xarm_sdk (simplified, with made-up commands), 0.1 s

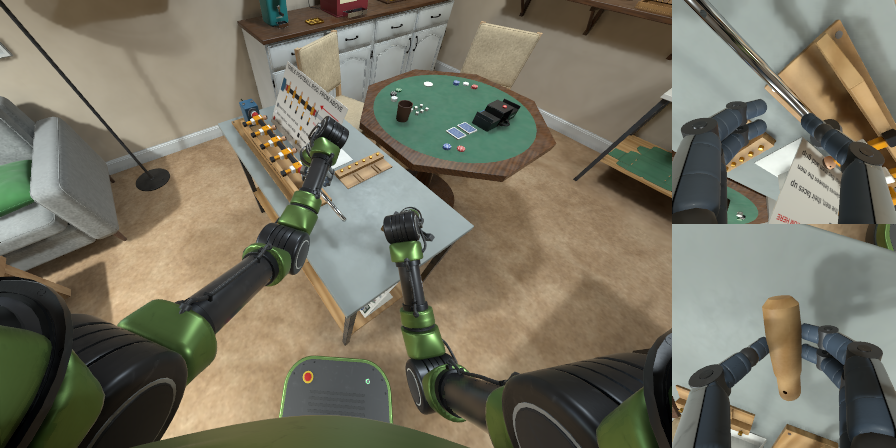R 551 -188 851, 22 -6 -97, -83 52 -22, 25, tips 0 -21 145, 12 22 146, -12 22 146. L 736 106 911, 14 -7 -99, 18 98 -5, 34, tips 0 26 146, 12 -25 146, -12 -25 147. Base. Camera 106 3 1543, 57 4 -82, 6 -100 0
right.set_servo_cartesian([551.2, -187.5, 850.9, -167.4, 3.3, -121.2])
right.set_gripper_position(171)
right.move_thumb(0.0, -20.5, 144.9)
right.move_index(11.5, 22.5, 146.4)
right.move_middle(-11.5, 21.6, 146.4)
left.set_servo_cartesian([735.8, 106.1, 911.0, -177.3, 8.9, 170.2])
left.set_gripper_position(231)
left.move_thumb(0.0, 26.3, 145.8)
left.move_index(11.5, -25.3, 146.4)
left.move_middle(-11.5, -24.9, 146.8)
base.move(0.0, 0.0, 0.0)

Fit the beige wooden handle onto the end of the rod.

right.set_servo_cartesian([550.6, -188.2, 851.3, -167.4, 3.3, -121.2])
right.set_gripper_position(71)
right.move_thumb(0.0, -5.5, 139.4)
right.move_index(11.5, 10.1, 142.2)
right.move_middle(-11.5, 8.4, 142.1)
left.set_servo_cartesian([735.3, 105.4, 911.7, -177.3, 8.8, 170.2])
left.set_gripper_position(232)
left.move_thumb(0.0, 26.5, 145.8)
left.move_index(11.5, -25.4, 146.3)
left.move_middle(-11.5, -25.0, 146.7)
base.move(13.6, 40.7, -4.1)
